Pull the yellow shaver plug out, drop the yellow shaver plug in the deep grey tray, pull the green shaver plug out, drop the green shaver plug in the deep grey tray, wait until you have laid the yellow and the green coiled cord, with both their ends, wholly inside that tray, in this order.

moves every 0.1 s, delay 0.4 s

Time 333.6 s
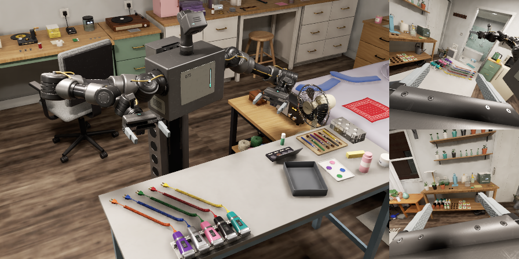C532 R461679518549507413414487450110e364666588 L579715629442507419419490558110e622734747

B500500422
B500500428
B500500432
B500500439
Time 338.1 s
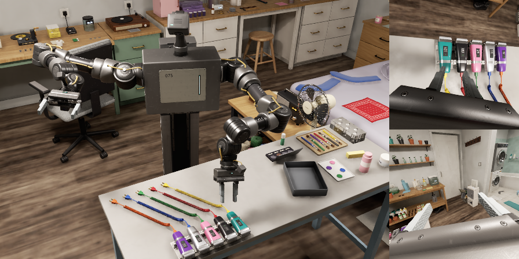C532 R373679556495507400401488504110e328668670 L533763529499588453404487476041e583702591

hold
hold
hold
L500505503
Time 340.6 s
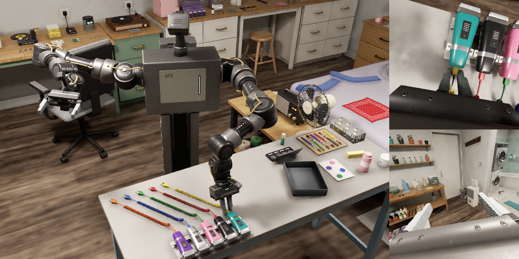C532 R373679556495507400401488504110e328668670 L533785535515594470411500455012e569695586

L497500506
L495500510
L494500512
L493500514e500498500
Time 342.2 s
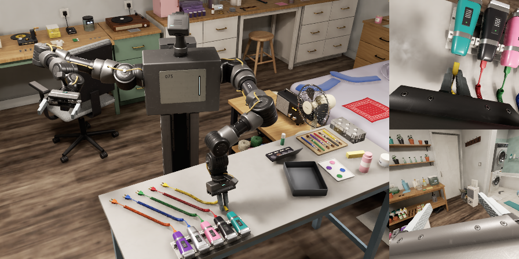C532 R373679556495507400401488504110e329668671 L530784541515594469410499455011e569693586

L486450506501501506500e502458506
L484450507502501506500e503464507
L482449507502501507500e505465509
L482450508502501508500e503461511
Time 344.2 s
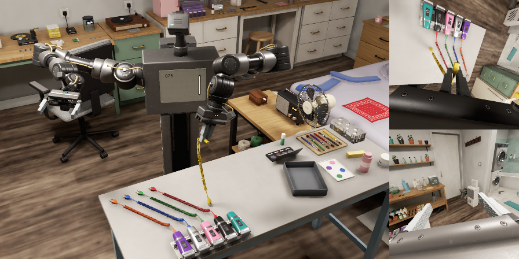C532 R373679556495507400401488504110e328668670 L508706550471592475416463460011e579644601

L505488501500501500500
L509486501500501499500
L514483501499501498500
L518481502499501498500e506481516
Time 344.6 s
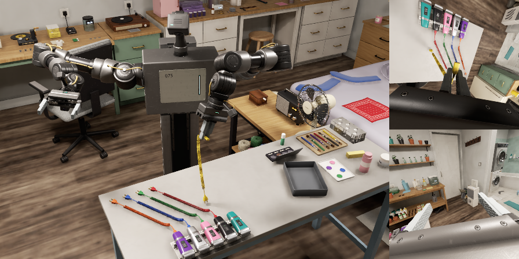C532 R373679556495507400401488504110e328668670 L508702550468592476417461460011e580644602

L523480502499501498500e509478520
L528480502498502497500e512482519
L533484503498502497500e516488517
L538489503498502496500e518488520
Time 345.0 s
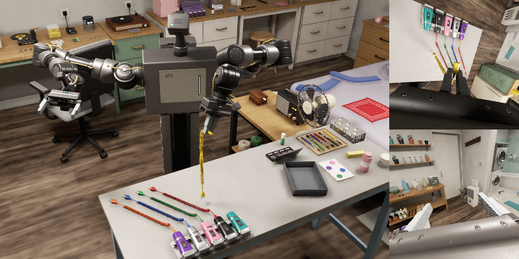C532 R373679556495507400401488504110e328668670 L511696550469592476416461461011e581640605

L543493503498502496500e520488523
L547496503498503495500
L551499504497503495500
L553500504497503494500
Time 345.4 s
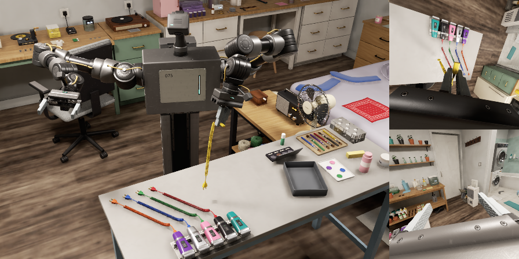C532 R373679556495507400401488504110e328668671 L524688551472592474414464464011e586633613

L554500504497503494500
L554500504497503494500e524500522
L553500504497503495500e521495526
L553500504497503495500e518496526
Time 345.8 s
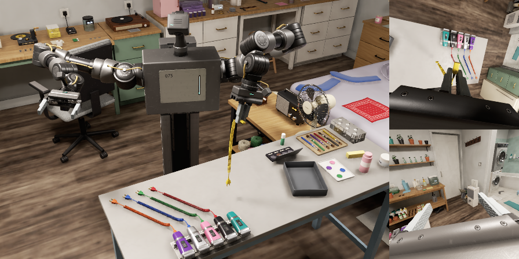C532 R373679556495507400401488504110e328668671 L544687553477593471410469469011e596630622

L553499504497503494500
L553500504497503494500
L553500503497503494500
L553500504497503495500
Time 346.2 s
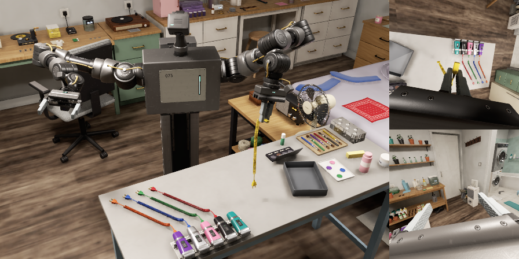C532 R373679556495507400401488504110e328668671 L566687555483593468407475475011e606630631

L549500504497502495500
L545500504497502495500
L539500502498502495500
L535499502498502496500
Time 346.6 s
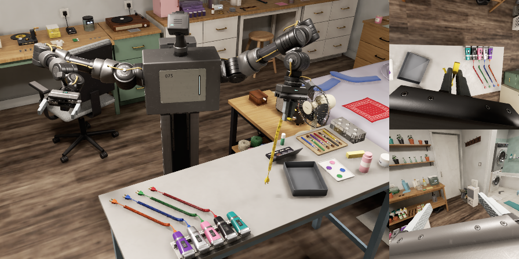C532 R373679556495507400401488504110e328668671 L588687557489593465404481480011e613632640

L530499502498502497500
L526500502498501497500
L521500502499501498500
L516500501499501498500
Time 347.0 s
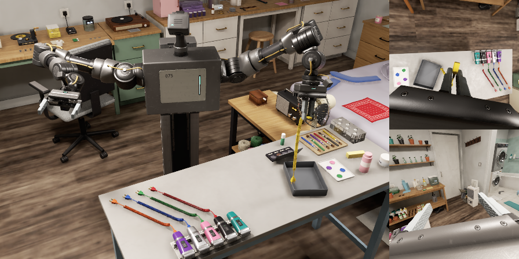C532 R373679556495507400401488504110e328668671 L604687559493592462402486484011e619635645

L510500500
L506500500
hold
hold
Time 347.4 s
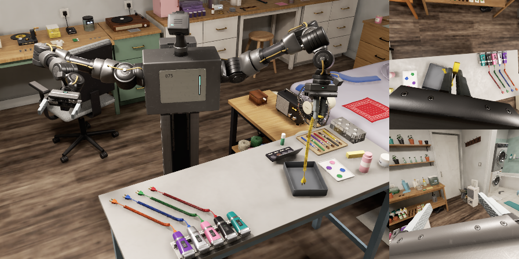C532 R373679556495507400401488504110e328668670 L616687560496592460401489486011e621636648

hold
hold
hold
hold
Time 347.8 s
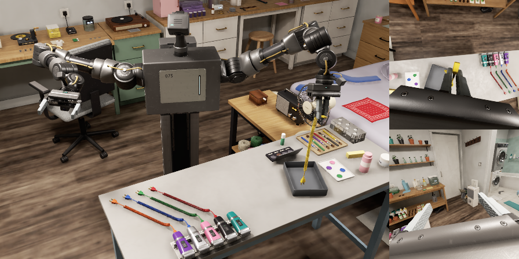C532 R373679556495507400401488504110e328668670 L618687560496592460401490487011e622637648

hold
L500509501
L500520502
L501532505
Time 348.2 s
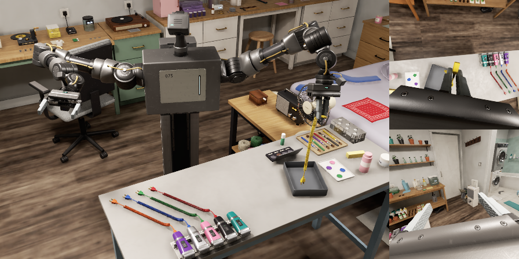C532 R373679556495507400401488504110e328668670 L618687560496592460401490487011e622637648

L501538509
L500537519501500499500e518520516
L498532530e518518523
L496525538501500498500
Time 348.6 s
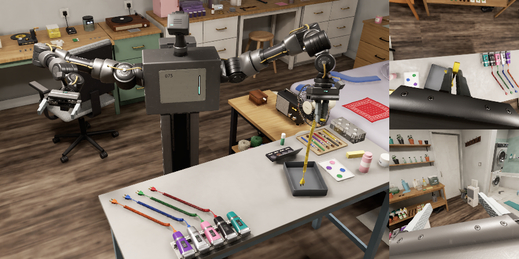C532 R373679556495507400401488504110e328668670 L618691561497592460401491487011e623639649

L496522542
L497524540502500498500
L498530537
L500535532502499498500e515533517
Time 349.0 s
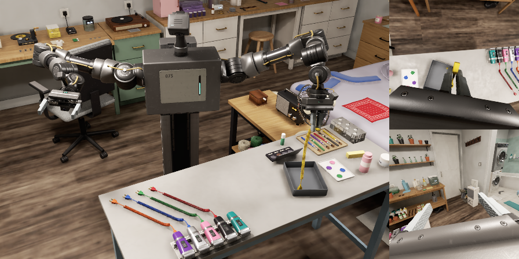C532 R373679556495507400401488504110e328668670 L618707570498592461401492486011e631647655

L503537528502499498500
L509540523503499498500
L514542517502500498500
L516543510502500498500
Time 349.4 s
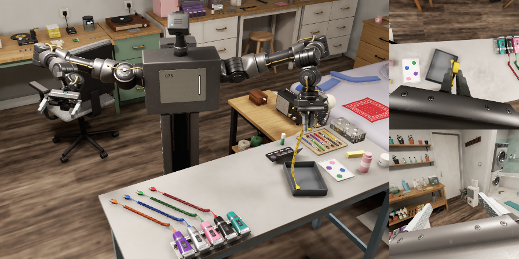C532 R373679556495507400401488504110e328668671 L616718586500592462401495486011e638658667

L516543505502500497500
L516542495502499497500e502518494
L516540485501499497500e500513486
L516536476501499498500e498507478
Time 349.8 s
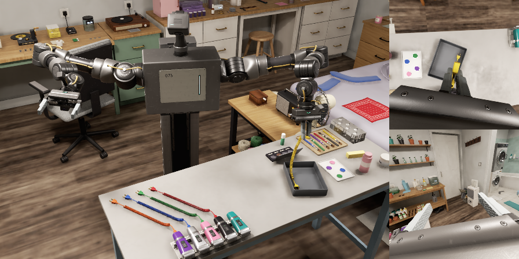C532 R373679556495507400401488504110e328668670 L620734594503593465401498485011e642672672

L516531470501500498500e497505474
L516529467e495508469
L515530467500500498500
L511533472
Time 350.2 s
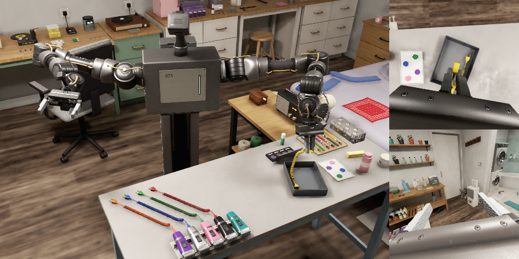C532 R373679556495507400401488504110e328668671 L627752591507594468401502484011e643679670

L506537478500500498500
L502540487
L499539493
L498531498
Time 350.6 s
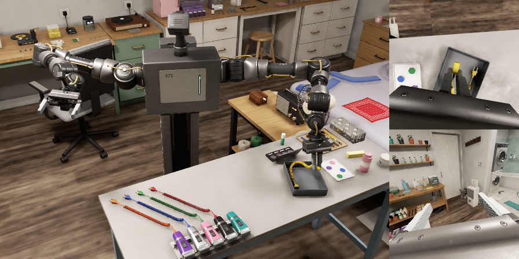C532 R373679556495507400401488504110e328668670 L634765579509595469401505484011e642682658

L498521499
L499511500e500507498
Le501505501
hold
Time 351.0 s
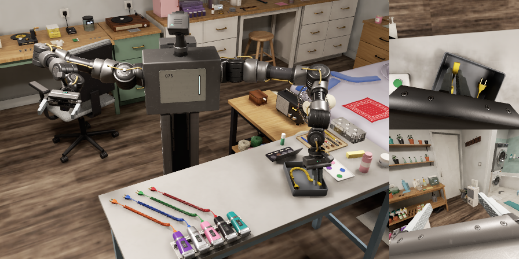C532 R373679556495507400401488504110e328668670 L634781574511595470401506484011e639686649

hold
hold
L499500500500499500517
hold
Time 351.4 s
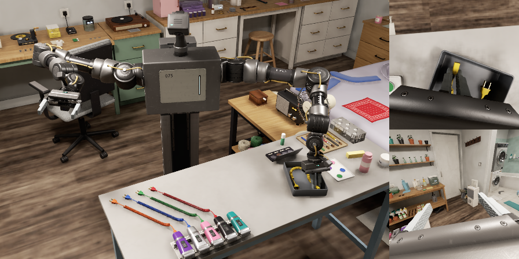C532 R373679556495507400401488504110e328668670 L634785574511595469401506484011e639690648

L500500500500500500500
hold
hold
hold
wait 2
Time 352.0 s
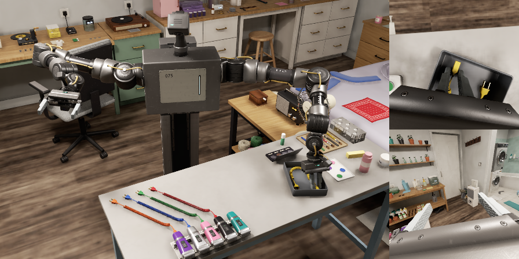C532 R373679556495507400401488504110e328668670 L634785574511595470402506484019e639690648

hold
hold
L500498500
L500488500
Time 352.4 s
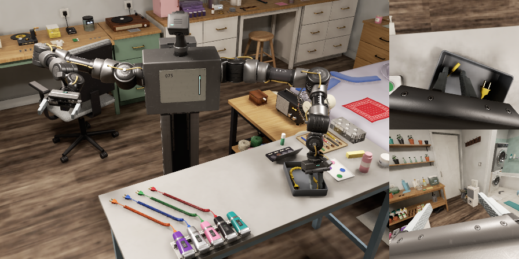C532 R373679556495507400401488504110e328668670 L634785574511595470401506484028e639690648

L498476499500500500512
L492462497
L483455494
L469460488500499500500
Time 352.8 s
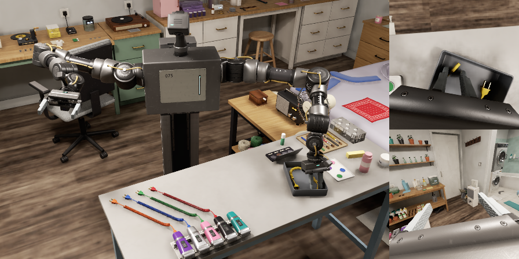C532 R373679556495507400401488504110e328668670 L634785574511595470401506484028e639690648

L457470483500498500500
L449482480500498500500e482485463
L445491479500497500500e478486459
L445497479500496501500e473490455
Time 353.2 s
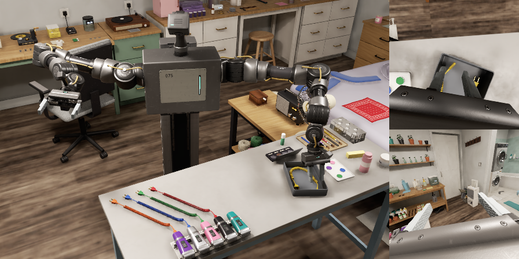C532 R373679556495507400401488504110e328668670 L631771573511595469401506484040e639685649

L445499479500496501500
L445500480500496501500
L444501480500496501500
L445500480499495501500
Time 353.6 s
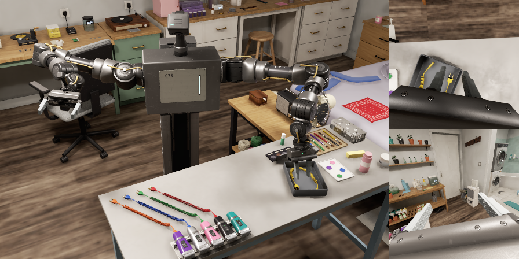C532 R373679556495507400401488504110e328668670 L611763565512594469402506481040e633679636

L445500479499495501500e456496460
L444500479499495501500
L444499479499495501500
L444500480499495501500e448494469
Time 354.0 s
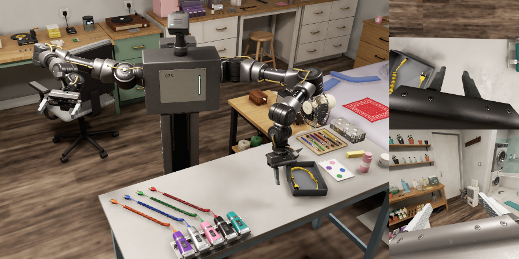C532 R373679556495507400401488504110e328668670 L589762556512594470403504475040e620677617

L445500480499495501500e445490473
L445499479499495501500e444494476
L445499479499496501500e446501480
L446500480499496501500
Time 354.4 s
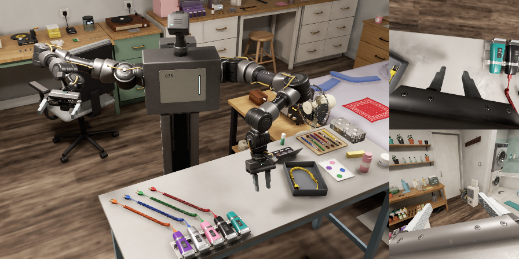C532 R373679556495507400401488504110e328668670 L566762546514594469406503467040e602676601

L446500480499496501500
L445501480
L445504480499498500500
L447510481499498500500
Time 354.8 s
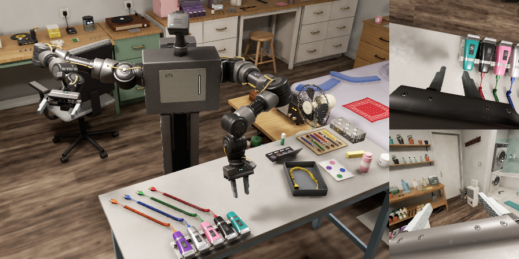C532 R373679556495507400401488504110e328668670 L546762538514594470408501461040e579674590

L454516483
L469519488
L484520493
L496513497
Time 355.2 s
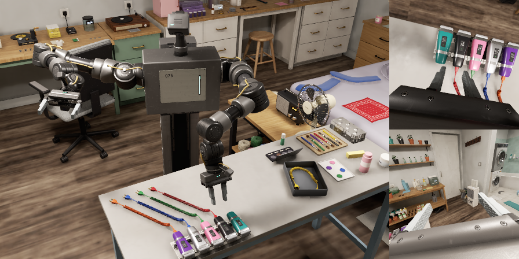C532 R373679556495507400401488504110e328668670 L524763529515594470410500457040e555678585

hold
hold
hold
hold
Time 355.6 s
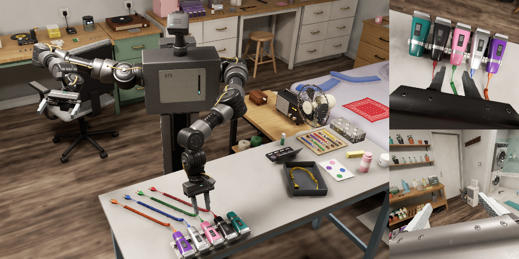C532 R373679556495507400401488504110e328668670 L507770523516594470410500455040e536686585

L500506500
L501511500
L501517500
L502518499
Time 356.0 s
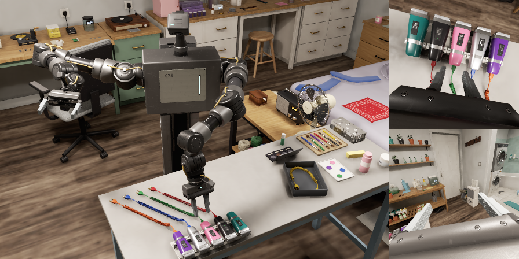C532 R373679556495507400401488504110e328668670 L507772523515594469410500456040e536687585

L501518500
L500515500
L500511500
L500508500
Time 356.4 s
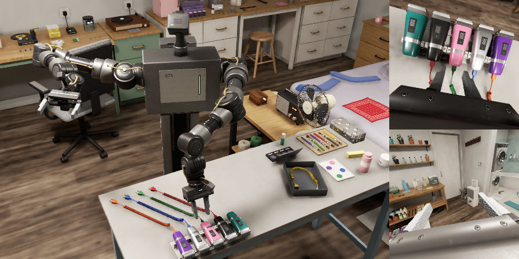C532 R373679556495507400401488504110e328668670 L507775523515594469410500456040e535689585

L500504500
hold
hold
hold
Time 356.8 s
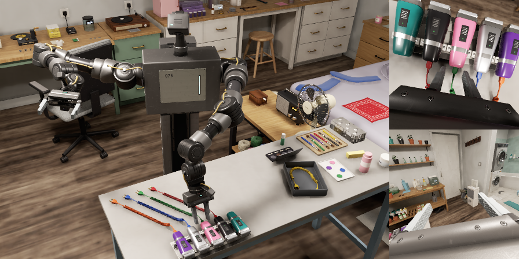C532 R373679556495507400401488504110e328668670 L507782522515594469410500456040e534694585

L500499501500500500460
L499500502
hold
hold
hold
